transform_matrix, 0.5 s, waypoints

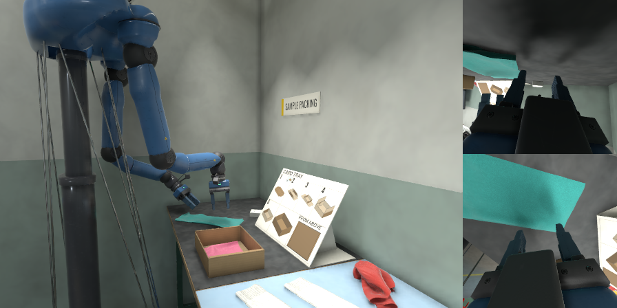R 457 -102 89, 2 -11 -99, 89 -45 6, 58. L 435 142 44, 53 -52 -67, 75 66 8, 50. Base. Camera -177 -1208 462, 53 84 -10, 85 -53 -1
right matrix: 0.452 0.892 0.018 0.457 0.888 -0.448 -0.107 -0.102 -0.088 0.064 -0.994 0.089; gripper: 0.058
left matrix: -0.400 0.746 0.532 0.435 0.538 0.661 -0.523 0.142 -0.742 0.077 -0.666 0.044; gripper: 0.050
base: 0.000 0.000 0.000

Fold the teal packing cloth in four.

right matrix: 0.718 0.696 0.000 0.432 0.696 -0.718 -0.011 -0.097 -0.007 0.008 -1.000 0.097; gripper: 0.060
left matrix: -0.412 0.745 0.524 0.441 0.532 0.664 -0.526 0.142 -0.740 0.063 -0.670 0.058
base: 0.000 0.000 0.001
